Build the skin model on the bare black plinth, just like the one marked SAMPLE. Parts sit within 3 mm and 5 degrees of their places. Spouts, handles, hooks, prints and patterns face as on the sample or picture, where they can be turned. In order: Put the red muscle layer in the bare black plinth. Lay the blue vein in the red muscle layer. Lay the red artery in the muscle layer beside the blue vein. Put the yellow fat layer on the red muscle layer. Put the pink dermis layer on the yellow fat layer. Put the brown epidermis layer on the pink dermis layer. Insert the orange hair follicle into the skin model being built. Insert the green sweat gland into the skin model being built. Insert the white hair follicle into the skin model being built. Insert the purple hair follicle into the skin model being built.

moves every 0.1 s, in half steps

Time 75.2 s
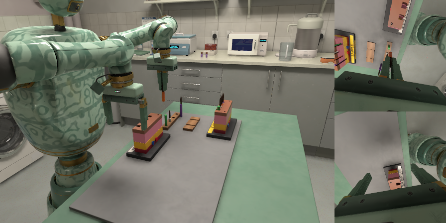C523 R467578408500600499408501540110e418520353 L492571474500600500408500540006e499513545

R455484396 L448502397
R456484403 L451508400
R460484409 L456510407
R465488425 L463508426
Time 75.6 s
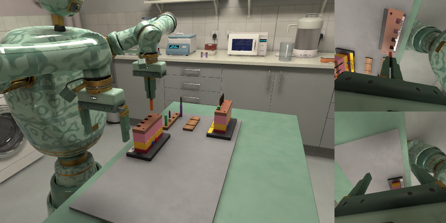C523 R457574386500600500408500540110e398520344 L482572453500600501408500540006e499510521

R476492448 L475506450
R489494472 L486504473
hold
R498500499500500500500 L500500500
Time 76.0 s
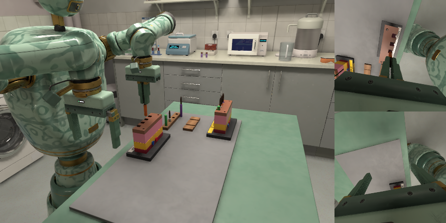C523 R454573379500600499408500540110e391520343 L479573445500600500408500540006e498511514

hold
hold
L500506500
L499514502501500498500
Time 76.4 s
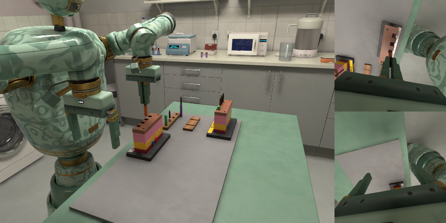C523 R454573379500600500408500540110e391521343 L479574445500600500408500540006e498511514

L499518502
L500518500
L500526500
L499534502
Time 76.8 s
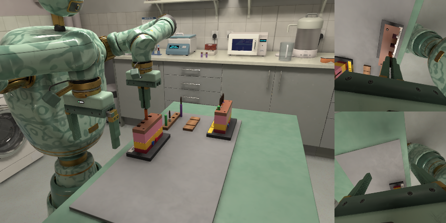C523 R454573379500600500408500540110e391521343 L479578445501600500408501540006e499514513

L499538502
L499538502
L500530500
L500520500
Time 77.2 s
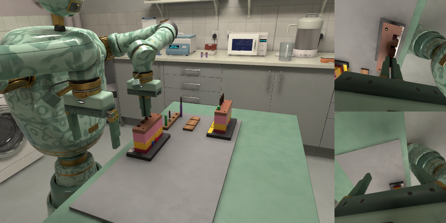C523 R454573379500600500408500540110e391521343 L479586445501600500408501540006e500519512

hold
hold
L499502502500500500516
hold
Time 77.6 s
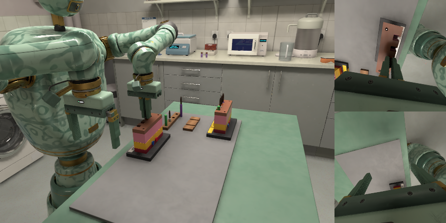C523 R454573379500600500408500540110e391521343 L479587445501600500408501540021e500519512

hold
L498498499
L498496499
L500484500
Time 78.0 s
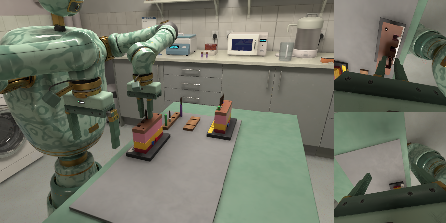C523 R454573379500600500408500540110e391521343 L479587445501600500408501540022e500519512

L500468500
L499446502
L500432504
L507446517
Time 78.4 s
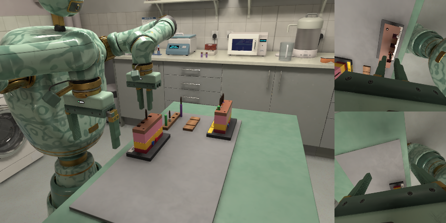C523 R454573379500600500408500540110e391521343 L479577446501600500408501540022e499513514

L515476532500500500506
L528514552
L538542568
L543556581
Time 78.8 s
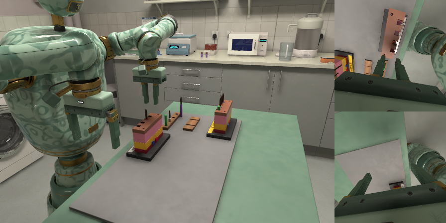C523 R454573379500600500408500540110e391521343 L483577454501600500408501540028e501514525

L544556584
L540554582
L535548573
L526536555
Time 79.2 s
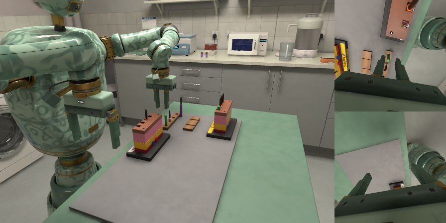C523 R454573379500600500408500540110e391521343 L493590473501600499408501540028e502524543

L515522532
L506508514
hold
hold
